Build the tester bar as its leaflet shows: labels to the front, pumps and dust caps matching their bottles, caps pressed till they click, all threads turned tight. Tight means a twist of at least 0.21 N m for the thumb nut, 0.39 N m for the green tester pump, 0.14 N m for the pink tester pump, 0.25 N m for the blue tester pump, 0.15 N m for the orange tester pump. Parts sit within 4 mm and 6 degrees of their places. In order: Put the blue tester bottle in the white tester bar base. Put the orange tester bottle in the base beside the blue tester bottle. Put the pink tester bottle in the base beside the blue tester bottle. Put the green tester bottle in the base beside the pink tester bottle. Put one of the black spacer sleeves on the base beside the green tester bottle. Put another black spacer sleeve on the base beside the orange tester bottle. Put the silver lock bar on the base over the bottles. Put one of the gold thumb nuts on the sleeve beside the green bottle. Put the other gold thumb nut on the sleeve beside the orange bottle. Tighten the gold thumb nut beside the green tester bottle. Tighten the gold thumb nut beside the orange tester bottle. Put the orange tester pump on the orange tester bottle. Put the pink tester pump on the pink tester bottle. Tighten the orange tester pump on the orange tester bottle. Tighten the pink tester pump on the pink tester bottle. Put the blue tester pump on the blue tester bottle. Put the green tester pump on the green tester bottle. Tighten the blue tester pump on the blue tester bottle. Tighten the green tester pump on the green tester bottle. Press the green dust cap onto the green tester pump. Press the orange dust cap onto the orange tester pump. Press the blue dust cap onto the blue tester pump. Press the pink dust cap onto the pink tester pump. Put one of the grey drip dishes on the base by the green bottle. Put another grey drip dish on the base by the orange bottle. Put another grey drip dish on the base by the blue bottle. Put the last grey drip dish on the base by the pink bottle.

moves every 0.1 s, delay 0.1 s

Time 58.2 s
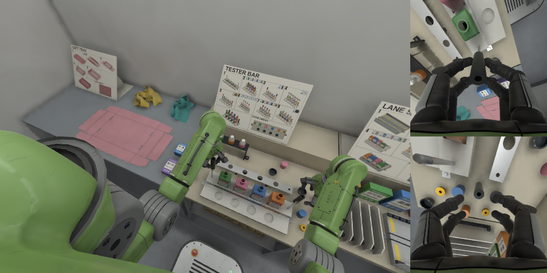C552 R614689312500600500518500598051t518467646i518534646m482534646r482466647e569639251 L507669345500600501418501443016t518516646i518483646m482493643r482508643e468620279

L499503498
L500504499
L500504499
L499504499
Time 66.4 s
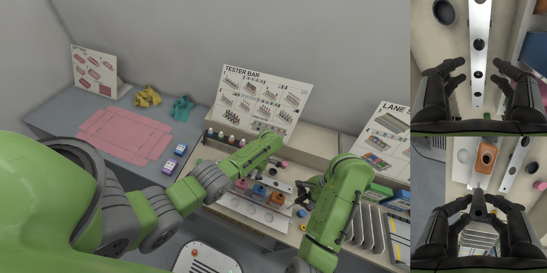C552 R598670302500600500517500599016t518484646i518516646m482506643r482492644e560634240 L562697346500600500458500409050t518533647i518467646m482467646r482533647e503616299

R498505499e499501499
R499505499e499501500
Re499501500
hold
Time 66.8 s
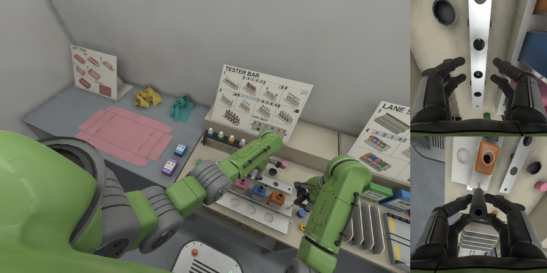C552 R598672302500600500517500599016t518484646i518516646m482506643r482492644e559635240 L562697346500600500458500409050t518533647i518467646m482467646r482533647e503616299

R499499500 L499499499
hold
hold
R499506499e499501499
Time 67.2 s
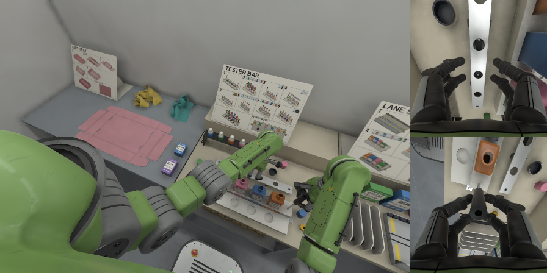C552 R598672302500600500517500599016t518484646i518516646m482506643r482492644e559635240 L562697346500600500458500409050t518533647i518467646m482467646r482533647e503616299

R499515499e498504496
R499525499e497507495
R499532499
R499536499
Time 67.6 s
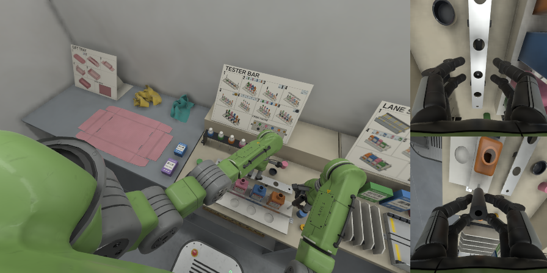C552 R598678302500600500517500599016t518484646i518516646m482506643r482492644e559636239 L562697346500600500458500409050t518533647i518467646m482467646r482533647e503616299

R499536500501501499500
R498528499
R498518499501500500500
R499507499
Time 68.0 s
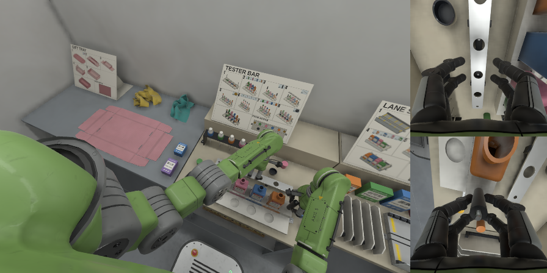C552 R598692302500600500517500598016t518484646i518516646m482506643r482492644e557640237 L562696346500600500458500409050t518533647i518467646m482467646r482533647e503616299

R499502499
hold
hold
Rt500505499i500492498m500499500 L499509500
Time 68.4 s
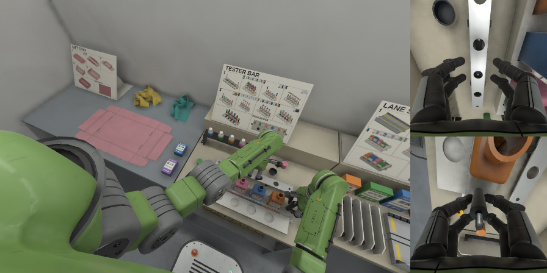C552 R598694302500600500517500599016t518484646i518516646m482506643r482492644e557641236 L562696346500600500458500409050t518533647i518467646m482467646r482533647e503616299

R499500500t500502499i500497499r500501500 L499518500500499500500
Rt500499500i500501500m500501500r500499500 L499523499
Rt500499500i500501500m500501500r500498500 L499522500
Rt500498500i500502500m500502500r500497500 L499516499
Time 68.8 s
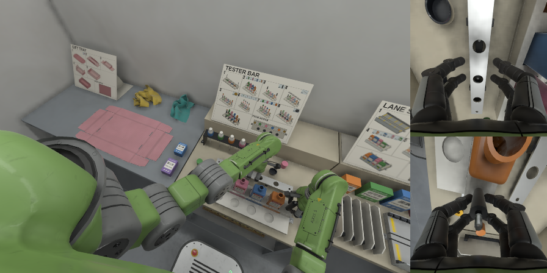C552 R598695302500600500517500599018t518483647i518517646m482507644r482492644e557641237 L562703346500600500458500409050t518533647i518467646m482467646r482533647e505617300

Rt500498500i500502500m500503500r500497500 L499507499
Rt500494500i500506500m500509501r500492501
Rm500513502r500489502
Rm500512502r500490502
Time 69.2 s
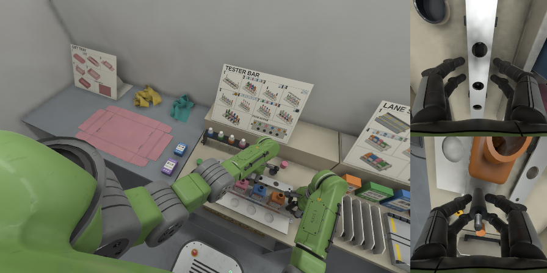C552 R598695302500600500517500599024t518480647i518520647m482510644r482488644e557641236 L562707346500600500458500409050t518533647i518467646m482467646r482533647e505617301

R499499499m500509502r500493502
Rt500499500i500501500r500495501 Lt500497500i500503500m500502500r500497500
Rt500499500m500503501 Lt500495500i500508500m500508500r500495500
Rm500502500 L498499500t500495500i500505500m500510500
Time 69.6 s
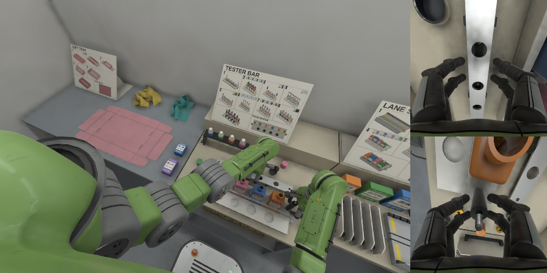C552 R598695302500600500517500599031t518476647i518524647m482522646r482478646e557641236 L562707346500600500458500409049t518533647i518468646m482467646r482532647e505617301

Lt500495500i500505500m500505500r500495500
Lt500495500i500505500m500501500r500495500
Lt500499500i500504500m500499500r500499500
Lt500486496i500519494m500521494r500481494
Lt500473489i500537483m500539482r500463483
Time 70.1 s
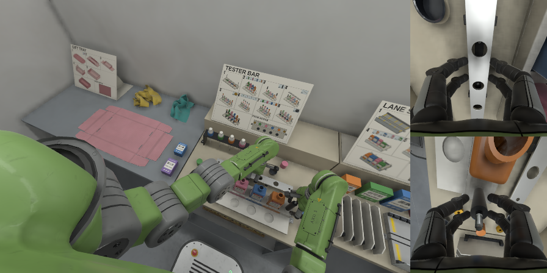C552 R598695302500600500517500599032t518476647i518524647m482524646r482476647e557641236 L562707346500600500458500409037t518527647i518474647m482473647r482527647e505617301

R499498500 L499497499t500467484i500544475m500545475r500456476
R500489499 L499486499t500470486i500540479m500541478r500459479
R505480497500501500500 L499471499t500473488i500537481m500538481r500462482
R520481493500504500500 L498454498t500475489i500536482m500537482r500464483
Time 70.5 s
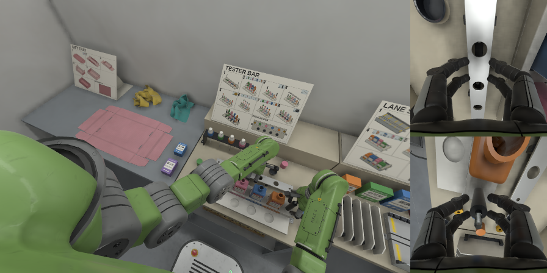C552 R598693302500600500517500599032t518476647i518524647m482524646r482476647e557641236 L562705346500600500458500409033t518525646i518476646m482476646r482525646e504617300

R535490490500506500500 L497442496t500475490i500535483m500536483r500465484
R545505491500507500500 L494440486t500476490i500535484
R549516496500508499500 L488446473
R550517508500509499500 L482460459
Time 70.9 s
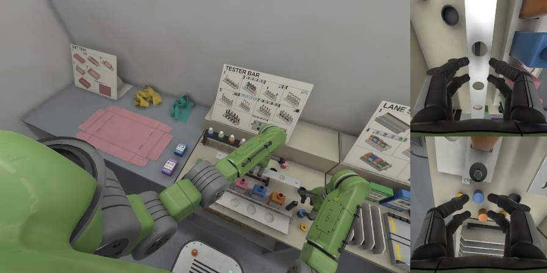C552 R611689299499600501524500597033t518476647i518524647m482524646r482476647e563639240 L561684344501600501458501409033t519525646i518476646m482476646r482525646e500613296

R547511521500510499500 L478475451
R541507531500510499500 L479492456
R533507533500508499500 L484503468
R521510525501505498500 L492507483
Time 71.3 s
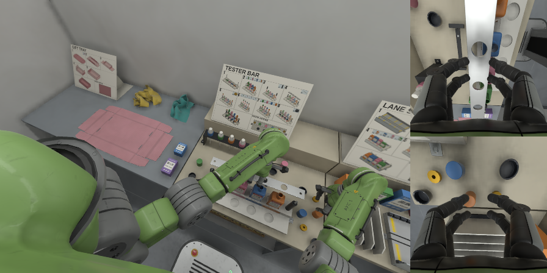C552 R631696306499600500537501593033t518476647i518524647m482524646r482476647e577635251 L553673327501600502458502409033t519525646i518476646m482476646r482525646e488613283

R511512515501503498500 L497505494
R503509506
hold
L498499498499500500500
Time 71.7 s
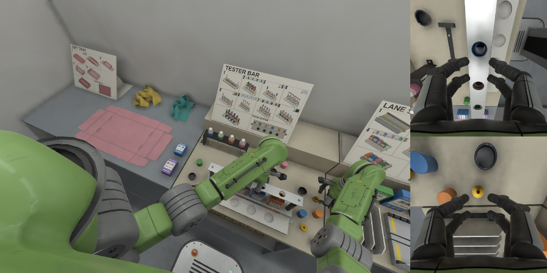C552 R637700313500600500542501591033t518476647i518524647m482524646r482476647e583630258 L551675322500600500458500409033t519525646i518476646m482476646r482525646e486614281

hold
hold
hold
hold
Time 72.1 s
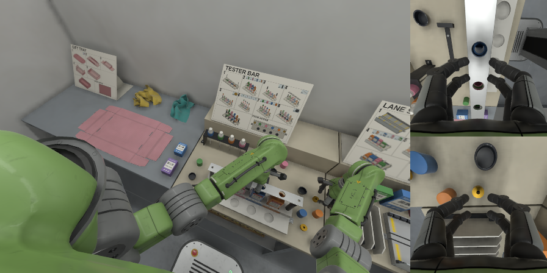C552 R637700313500600500542500591033t518476647i518524647m482524646r482476647e583631258 L551675322500600500458500409033t519525646i518476646m482476646r482525646e486614281

hold
R500499500 L499499500
hold
hold
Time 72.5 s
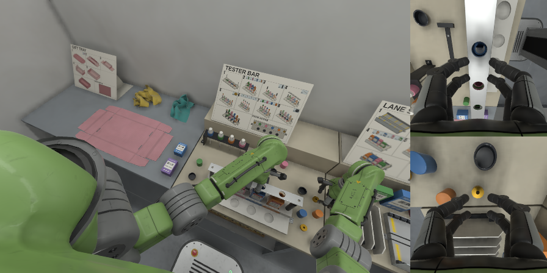C552 R637700313500600500542500591033t518476647i518524647m482524646r482476647e583631258 L551675322500600499458499409033t519525646i518476646m482476646r482525646e486614281

hold
L498499499501501500500
L497499499
L498501499
L498503500
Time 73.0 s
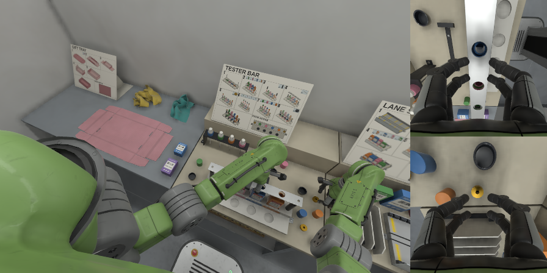C552 R638700313500600500542500591033t518476647i518524647m482524646r482476647e583631258 L551675322500600500458500409033t519525646i518476646m482476646r482525646e486614281

Re501498501 L499504500e500507501
L499504499500500499500e500506500
R498499499 L499505499
L498505499
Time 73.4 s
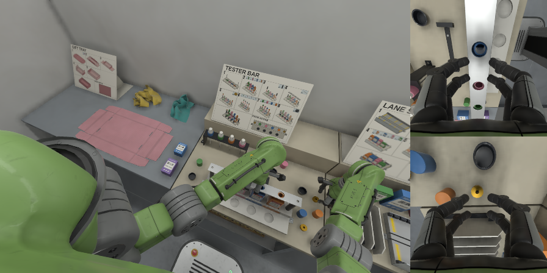C552 R638700313500600500542500591033t518476647i518524647m482524646r482476647e583630258 L551677323500600500458500409033t519525646i518476646m482476646r482525646e486616281

L498505500
L498504500
L499505499
L499505499
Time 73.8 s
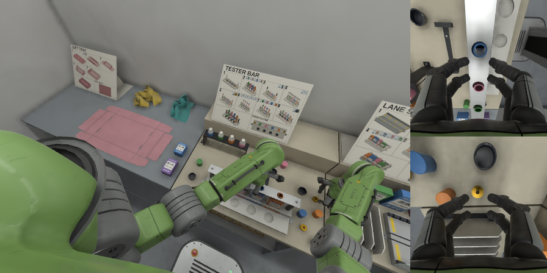C552 R637700313500600500542500591033t518476647i518524647m482524646r482476647e583630258 L551680323500600500458500409033t519525646i518476646m482476646r482525646e485617281

L499505499
L499504500
L499503500
hold
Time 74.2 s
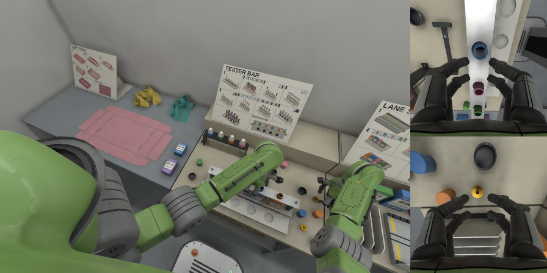C552 R637700313500600500542500591033t518476647i518524647m482524646r482476647e583630258 L551682323500600500458500409033t519525646i518476646m482476646r482525646e486618281

L498500499
hold
hold
hold
R499507499 L499501499t500487496i500519493m500520493r500481494
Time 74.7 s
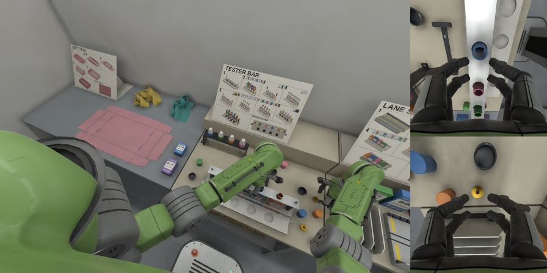C552 R637700313500600500542500591033t518476647i518524647m482524646r482476647e583630258 L551683323500600500458500409033t519525646i518476646m482476646r482525646e485618281

R499515498 L499502500t500501500i500501500m500501500r500499500
R499520498 Li500499500m500499500r500501500
R499518500 Lt500501500i500499500m500499500r500501500
R499513500 Lt500501500i500498500m500498500r500501500
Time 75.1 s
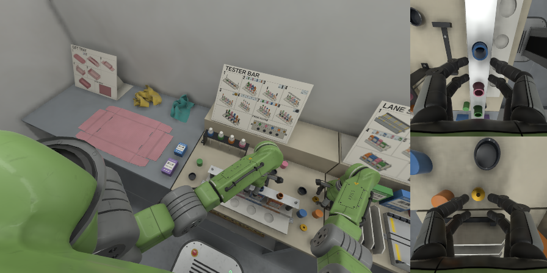C552 R638706313500600500542500591033t518476647i518524647m482524646r482476647e584631259 L552683323501600500458501409037t519527646i518474646m482474646r482527646e486618281

R499506500 Lt500502500i500498500m500498500r500502500
L498499499t500506500i500494500m500494500r500505500
R498500498500500500500 Lt500506500r500505500
Lt500503500
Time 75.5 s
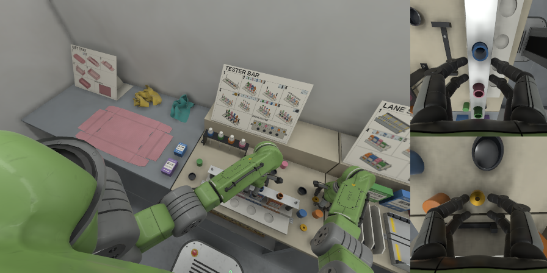C552 R638710313500600500542500591033t518476647i518524647m482524646r482476646e584631259 L551683323500600500458500409042t519530646i518471646m482471646r482530646e485618281

Rr500499500
Rt500503500i500497500m500498500r500502500
Rt500505500i500495500m500496500r500504500
Rt500505500
Rt500505500i500495500m500496500r500504500
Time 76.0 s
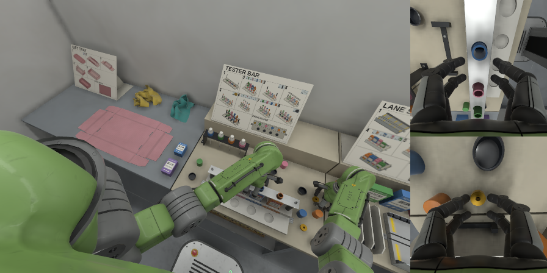C552 R638710313500600500542500591029t518478647i518523646m482523646r482477646e584631259 L551683323500600500458500409049t519533646i518467646m482468646r482533646e486618281

Rt500505500i500495500m500496500r500504500
Rt500501500i500499500m500496500r500504500
Rt500500499m500496500r500504500
Rt500505498i500494498m500497499r500503499
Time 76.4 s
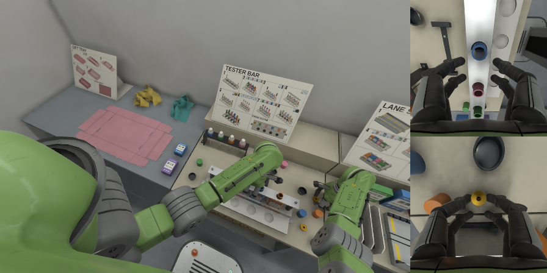C552 R638710313500600500542500591023t518481647i518520647m482518646r482482646e584631259 L551683323500600500458500409049t519533646i518467646m482468646r482533646e486618281

Rt500509497i500489496m500493497r500507497
Rm500493497r500507497
R497498499i500489497 L498497500
R493489502500498500500 L496487501500502500500
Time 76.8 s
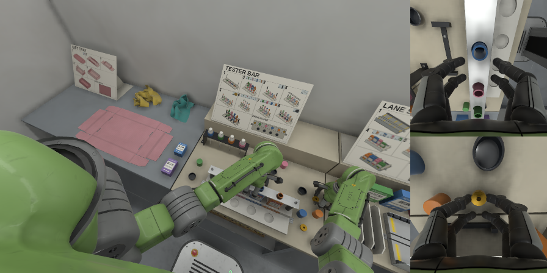C552 R638710313500600500542500591022t518482646i518520646m482512644r482488644e584631259 L551683323500600500458500409049t519533646i518467646m482468646r482533646e486618281

R486478506500495500500 L490475504500505500500
R473469512500491500500 L474469512500513500500
R459466517500488500500 L457470521500522500500
R451465521500486500500 L446479528500528500500
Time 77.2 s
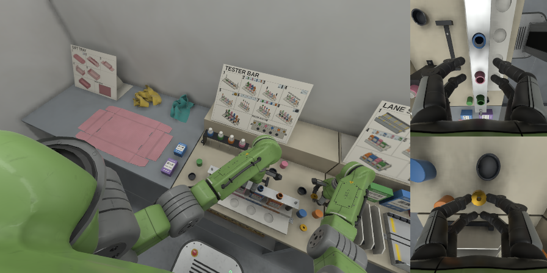C552 R631703315500600500536500593022t518482646i518520647m482510643r482491643e580632258 L546675325501600500450501414049t519533646i518467646m482467646r482533646e482616280

R448467523500485500500 L441488531500530501500
R448469524499484500500 L440494532500531501500e481509501
R449469523499483500500 L440496532500532501500
R449469523500484501500 L440496532501533501500
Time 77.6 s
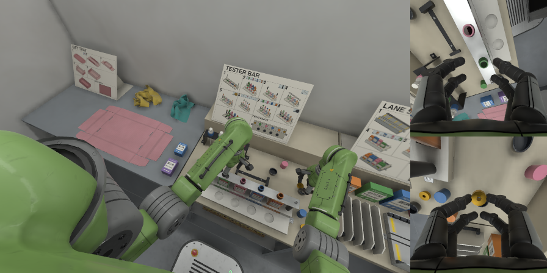C552 R612689325501600500515499599022t518482646i518520647m482510643r482491643e572632259 L525668338501600500419501441049t519533646i518467646m482467646r482533646e474617280

R448469523500484501500 L440495531501532501500
R447470522500484501500 L440495531501532502500
R445472520500483501500 L440495532501532502500
R442477517499482501500 L441496531501531501500
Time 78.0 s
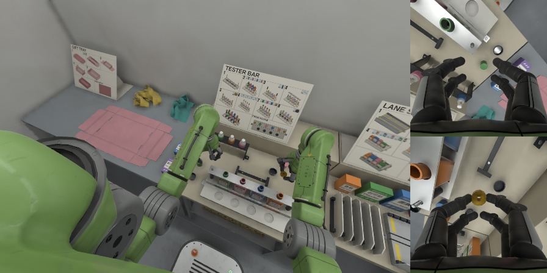C552 R591677335501600501492500600022t518482646i518520647m482510643r482491643e564629263 L500666351501600500401501483049t519533646i518467646m482467646r482533646e468620282

R440482514499482501500 L445496529501529501500
R439488510500482501500 L457497522501523501500e493506518
R438493506500482501500e488498504 L470497515501516501500e495505515
R437497503500482500500e477495502 L485498507501508501500
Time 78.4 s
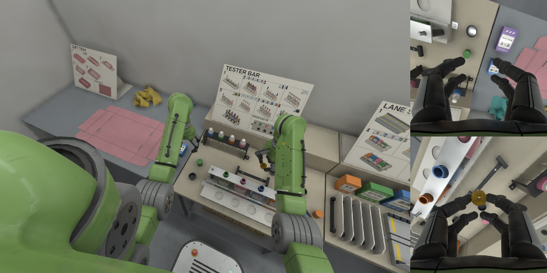C552 R567669341500600500467500594022t518482646i518520647m482510643r482491643e556626267 L479665363501600500403501523049t519533646i518467646m482467646r482533646e465621289

R437498502500482500500e477494503 L495498501
R438499501500482501500e477496504
R439500501500482501500e477497506
R438500502500482501500e476496508
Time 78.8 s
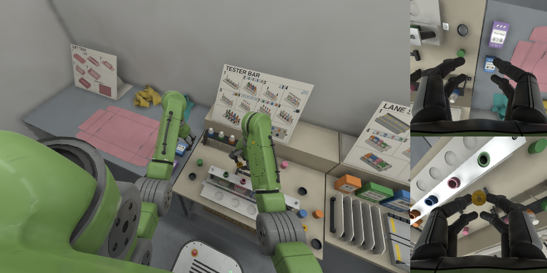C552 R540669343501600500444501583022t518482646i518520647m482510643r482491643e546624268 L475665366501600501405501530049t519533646i518467646m482467646r482533646e464622291

R441503502500483501500
R454508501501487501500
R468512500501491501500
R485510499
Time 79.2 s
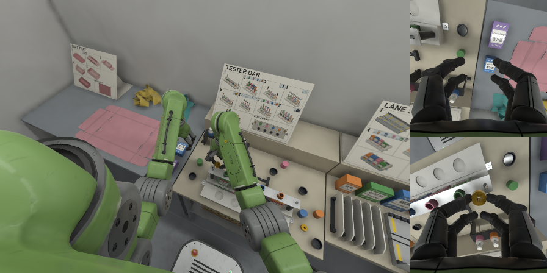C552 R517670345501600500426501567022t518482646i518520647m482510643r482491643e537622272 L475664365501600501405500530049t519533646i518467646m482467646r482533646e464621291

R496505499
R501501498500500501500
hold
R501499499
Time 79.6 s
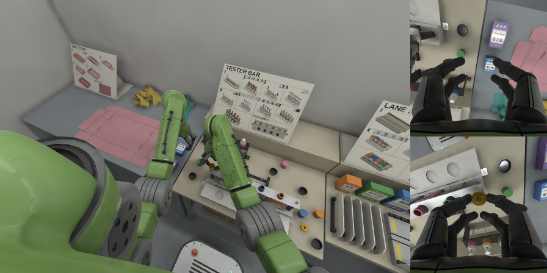C552 R512673345500600500423500564022t518482646i518520647m482510643r482491643e535623272 L475664366500600501405500530049t519533646i518467646m482467646r482533646e464621291

hold
hold
hold
R502499498t500507498i500488496 L502499498
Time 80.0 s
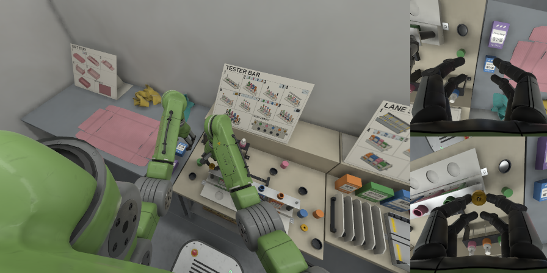C552 R512673345500600500423500564022t518482646i518520647m482510643r482491643e535623272 L475664366501600501405500530049t519533646i518467646m482467646r482533646e464621291

R503499497 L503498497
hold
hold
R500498499
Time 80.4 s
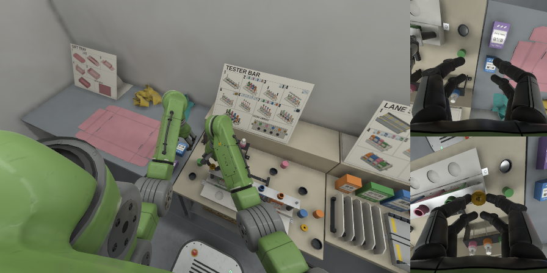C552 R513673344500600500423500564022t518482647i518519647m482510643r482491643e535623272 L476664365500600501405500530049t519533646i518467646m482467646r482533646e464621291

hold
R500499499
R501500499
R502501500501499500500
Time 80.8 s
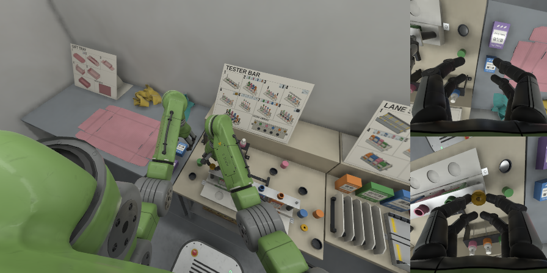C552 R513673345500600500423500564022t518482647i518519647m482510643r482491643e535623272 L476664365501600501405500530049t519533646i518467646m482467646r482533646e464621291

R502503500
R501504499
R500504498
R500504498
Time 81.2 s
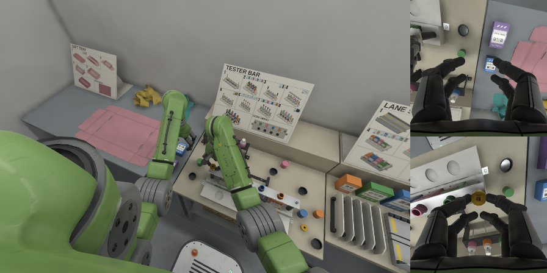C552 R513674345500600500423500563022t518482647i518519647m482510643r482491643e535624272 L476664365501600501405500530049t519533646i518467646m482467646r482533646e464621291

R500505498
R501505499
R501505498
R501504498
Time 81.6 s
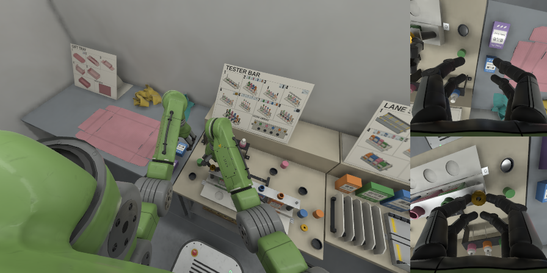C552 R513676345500600500423500563021t518482647i518519647m482510643r482491643e535625271 L476664365501600501405500530049t519533646i518467646m482467646r482533646e464621291

hold
hold
R500499498t500506498i500491497 Lt500498500i500502500m500502500r500498500
Rt500502499i500496499 L501499498500499500500t500496500i500505500m500505500r500496500
Rt500499500i500501500 L504500496500491500500t500496500
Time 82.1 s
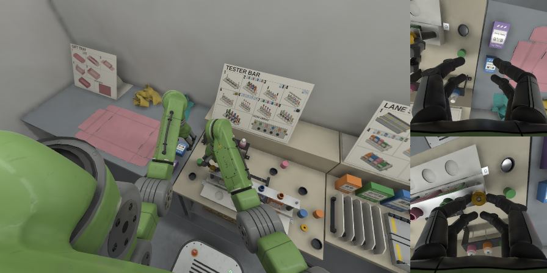C552 R513677345500600500423500564021t518482647i518520647m482510643r482491643e535625271 L476664365501600501405500530049t519533646i518468646m482468646r482533646e464621291

R500497498t500499500i500501500m500502500r500498500 L508500492500481500500t500496500i500505500m500505500r500496500
R501486498t500498500i500502500m500503500r500497500 L511501489500471500500t500496500i500505500m500504500r500496500
R503472497500502500500t500498500i500502500m500504500r500496500 L514501487499464500500t500496500r500496500
R513460491500508500500t500495500i500505500m500507501r500493501 L515501486499461500500t500500501i500501500m500501500r500499500
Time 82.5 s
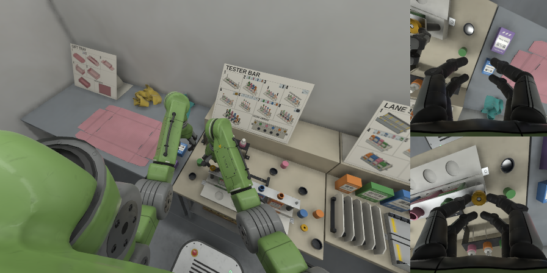C552 R513676345500600500423500563025t518480647i518522647m482511643r482490643e535624271 L478664363500600501400500506038t519527646i518473646m482473646r482529646e465620288

R525458483500515500500i500503500m500509502r500490502 L516501486500460499500t500493499i500510498m500511498r500490498
R539472474500523500500m500509503r500490503e518495479 L515501486500460500500t500499500i500501500m500501500r500499500e500498494
R550489468499530500500m500507502 L516501486500460500500t500495499i500507499m500506499r500494499
R555502464499533500500r500496502 L516501487500461500500t500502500i500496501m500496501r500502501
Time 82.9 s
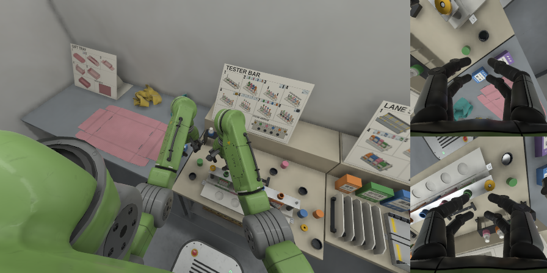C552 R522661339500600501437499577033t518476647i518525647m482519645r482480645e540623266 L485666358500600500413500451027t519522646i518480645m482480645r482522645e466618284

R556508464499534500500m500503501r500498501 L515502486500461499500
R556509464499534499500 L515501487500460499500t500502501e501498492
R555510464498534499500r500499500 L514502487500460499500e501501493
R555510464499534499500 L515502487500460500500e501503494
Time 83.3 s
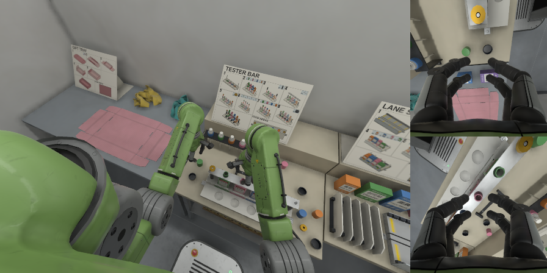C552 R544664324499600502479498598034t518475647i518525647m482524647r482477647e548629251 L490667353500600500454500411031t519524646i518477646m482477646r482524646e465617281

R555510464499534500500 L515501487500460500500e501501494
R555510464499534500500e506505484 L515501487500460499500e501502495
R555510464499534499500e504501488 L515501486500460499500e500501494
R556510463499535499500e503501488 L514502486499460499500e501502495
